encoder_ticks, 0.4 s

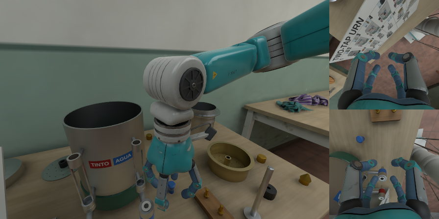R joints 68 47 -84 128 -111 81 147, 305 -149 160, 0 1 -100, -63 78 0, 46, tips 0 -30 123, 30 0 123, 0 30 123, -30 0 123. L joints 60 88 -49 125 -80 91 -43, 354 354 332, -1 -1 -100, -10 -100 1, 30, tips 0 22 123, 22 0 123, 0 -22 123, -22 0 123. Torso joints 505. Base. Camera 156 -47 398, 80 -48 -35, -51 -86 0
2818,2582,1098,3503,786,2965,3719,46,0,-30,123,30,0,123,0,30,123,-30,0,123,2736,3047,1486,3475,1138,3088,1562,30,0,22,123,22,0,123,0,-22,123,-22,0,123,505,0,0,2048

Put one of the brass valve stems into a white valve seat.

2747,2787,1050,3534,740,2849,3547,47,0,-30,123,30,0,123,0,30,123,-30,0,123,2735,3047,1485,3475,1137,3088,1562,30,0,22,123,22,0,123,0,-22,123,-22,0,123,505,0,0,2048
